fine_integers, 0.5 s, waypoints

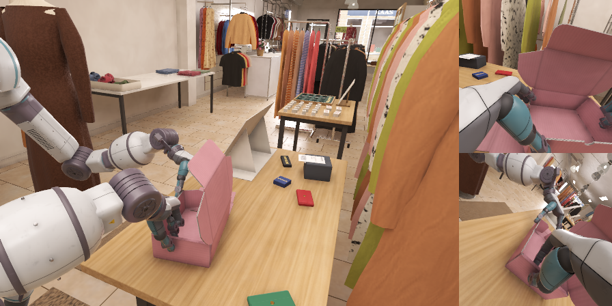R 747 -125 67, 22 4 -98, 15 99 7, 6, tips 23 39 153, 25 76 154, 9 56 78. L 782 102 76, 10 -68 -72, -99 -5 -9, 108, tips 22 5 154, 30 -121 156, 5 -127 154. Base. Camera 885 -743 581, 0 92 -38, 100 1 4
74691,-12518,6703,2272,29146,804,634,2300,3940,15263,2485,7587,15399,909,5640,7811,78170,10179,7561,18249,-17941,8191,10792,2151,470,15426,3047,-12070,15630,496,-12654,15449,0,0,0

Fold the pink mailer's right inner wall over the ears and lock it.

74689,-12539,6539,2264,29162,807,0,2247,4896,15082,2509,6863,15206,894,5441,8445,78207,10160,7421,18244,-17911,8151,8873,2165,-241,15530,2932,-12032,15563,598,-12092,15436,12,-5,2
